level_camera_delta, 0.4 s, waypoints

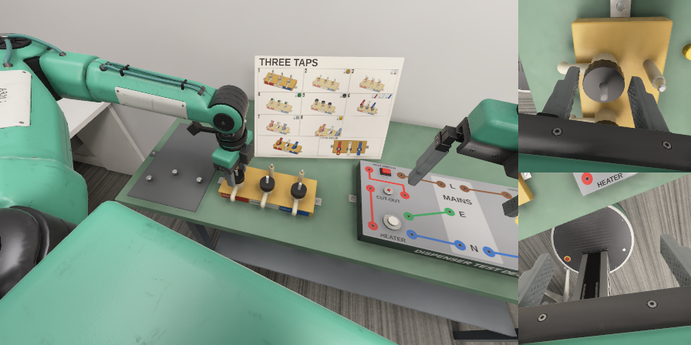R 286 257 167, 0 100 0, 90 0 -43, 110. L -61 469 357, 0 100 -1, 44 1 90, 51. Base. Head 25 52. Camera 544, 0 79 61, 100 0 0

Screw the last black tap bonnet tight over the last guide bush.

R500500500500500500500 L500501500500576499486 B500500500
